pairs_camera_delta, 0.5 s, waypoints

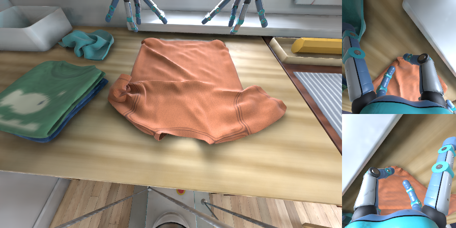R 200 -285 398, -1 49 87, -10 86 -49, 30, tips 0 -22 123, 96 0 109, 0 21 123, -94 0 111. L -115 -302 411, 2 48 88, 10 -87 48, 30, tips 0 22 123, 96 0 109, 0 -21 123, -96 0 109. Base. Head 0 56. Camera 240, 0 -56 -83

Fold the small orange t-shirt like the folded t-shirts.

R: position x=+21 y=+28 z=-90 rotation rx=-1.4 ry=+16.1 rz=+30.1 grip=-1 thumb thumb_x=+0 thumb_y=-1 thumb_z=+0 index index_x=+1 index_y=+0 index_z=-1 middle middle_x=+0 middle_y=+1 middle_z=+0 ring ring_x=-3 ring_y=+0 ring_z=-2 | L: position x=-33 y=+25 z=-87 rotation rx=-0.7 ry=+17.9 rz=+29.4 grip=+1 thumb thumb_x=+0 thumb_y=+0 thumb_z=+1 index index_x=+0 index_y=+0 index_z=+0 middle middle_x=+0 middle_y=-1 middle_z=+0 ring ring_x=+1 ring_y=+0 ring_z=+0 | base forward=+0 left=+0 turn_left=+0.0
